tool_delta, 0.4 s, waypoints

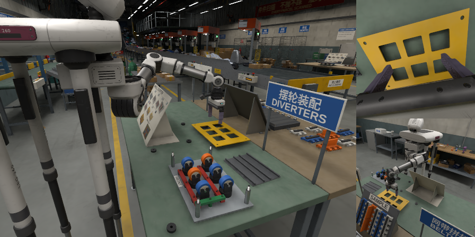R 214 418 1078, -1 100 0, -34 -1 94, 110. Base. Camera 534, 0 36 93, 100 1 0

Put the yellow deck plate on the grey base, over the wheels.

R500498577501498499500 B500500500
